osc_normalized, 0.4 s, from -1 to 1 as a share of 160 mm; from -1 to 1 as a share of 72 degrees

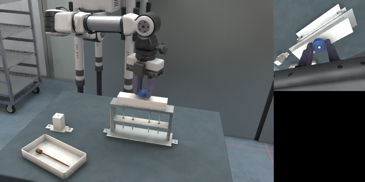R 660 383 184, 1 0 -100, 24 97 0, 33. Base. Camera 1385 561 562, -86 -24 -45, -29 96 5

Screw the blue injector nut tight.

[0.002, 0.000, -0.002, 0.004, 0.005, -0.710, 0.55, 0.000, 0.000, 0.000]
